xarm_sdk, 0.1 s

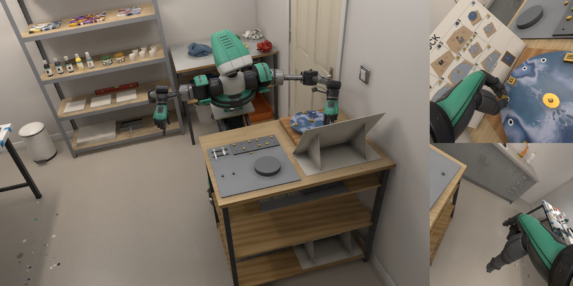R 400 -475 177, -1 0 -100, 94 -35 0, 70, tips 15 -12 123, 16 102 125, 6 44 74, -10 40 66, -22 39 60. L 574 422 90, -1 0 -100, -86 51 1, 6, tips 15 -36 124, 23 -57 124, 6 -57 125, -10 -43 56, -22 -42 51. Base. Camera 2097 -416 1246, -80 10 -59, 21 97 -12
right.set_servo_cartesian([399.8, -474.9, 177.2, -179.8, 0.3, 69.8])
right.set_gripper_position(621)
right.move_thumb(15.3, -12.0, 123.1)
right.move_index(15.5, 102.4, 124.8)
right.move_middle(6.3, 43.8, 74.2)
right.move_ring(-9.7, 39.8, 66.5)
right.move_little(-21.6, 39.1, 60.1)
left.set_servo_cartesian([573.7, 422.3, 90.2, 179.7, -0.2, -120.6])
left.set_gripper_position(52)
left.move_thumb(15.4, -36.0, 123.6)
left.move_index(23.2, -56.7, 124.2)
left.move_middle(6.4, -57.0, 125.2)
left.move_ring(-9.8, -42.9, 56.1)
left.move_little(-21.8, -41.9, 50.8)
base.move(0.0, 0.0, 0.0)

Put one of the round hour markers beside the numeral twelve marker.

right.set_servo_cartesian([399.8, -475.0, 177.2, -179.8, 0.3, 69.8])
right.set_gripper_position(618)
right.move_thumb(15.7, -11.6, 123.1)
right.move_index(15.4, 105.3, 123.7)
right.move_middle(6.2, 43.9, 73.9)
right.move_ring(-9.7, 39.9, 66.4)
right.move_little(-21.4, 39.1, 60.0)
left.set_servo_cartesian([572.3, 422.1, 89.4, 179.7, -0.3, -120.6])
left.set_gripper_position(0)
left.move_thumb(14.6, -44.1, 121.1)
left.move_index(22.6, -54.0, 123.3)
left.move_middle(6.2, -50.6, 122.5)
left.move_ring(-10.0, -42.3, 55.9)
left.move_little(-21.3, -41.4, 51.1)
base.move(0.1, 0.0, 0.0)
